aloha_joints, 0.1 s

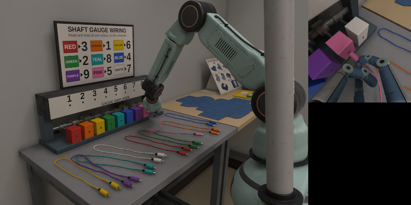R joints 4 36 104 -97 30 -104, 591 -163 904, 47 -53 -71, -88 -27 -38, 13, tips 0 27 100, 8 1 142, -8 2 142. Torso joints 272. Base. Camera -174 737 1295, 62 -74 -27, -77 -64 1
[0.063, 0.636, 1.819, -1.695, 0.515, -1.811, 0.09, 0.000, 0.027, 0.100, 0.008, 0.001, 0.142, -0.008, 0.002, 0.142, 0.272, 0.000, 0.000, 0.000]

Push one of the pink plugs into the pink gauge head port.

[0.060, 0.652, 1.784, -1.660, 0.514, -1.849, 0.08, 0.000, 0.027, 0.100, -0.006, -0.003, 0.133, 0.006, -0.002, 0.133, 0.272, 0.000, 0.000, 0.000]
